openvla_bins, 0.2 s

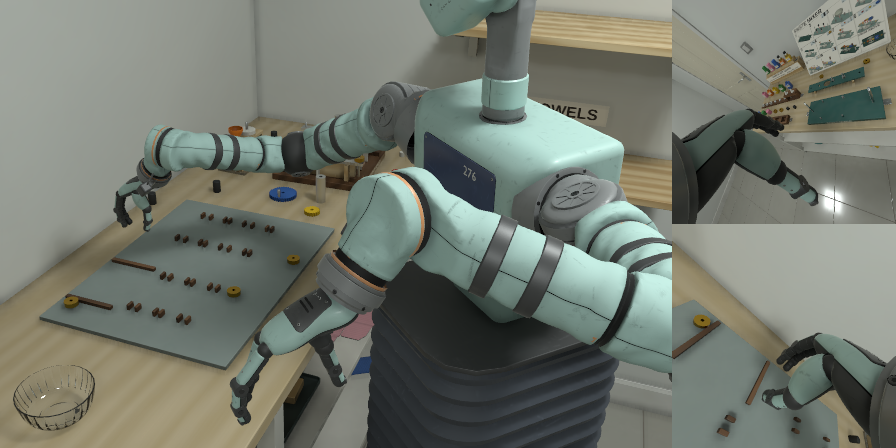R -400 -1 1439, 0 88 47, -88 -22 41, 38, tips 13 14 104, 20 65 105, 5 65 106. L -42 159 682, -2 88 48, 90 -19 38, 81, tips 13 10 103, 18 -89 104, 3 -90 105. Base. Camera 828, 2 -88 -48

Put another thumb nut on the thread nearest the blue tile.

101 140 106 130 111 119 123 128 128 128 128 128 128 128 128 128 128 128 128 128 128 128 255 128 128 128 128 128 128 128 128 128 128 128 128
